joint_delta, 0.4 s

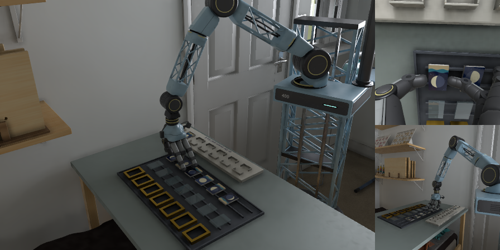R joints 44 52 8 103 -15 26 -100, 578 -401 20, 0 0 -100, 28 96 0, 43, tips 0 -34 157, 30 124 157, 0 32 160, -30 125 156. Torso joints 578. Base. Camera 1634 594 882, -68 -59 -43, -64 77 -3

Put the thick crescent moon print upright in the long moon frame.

R500500500500500500500492t500503500i500498502m500495499r500497503 B500500500
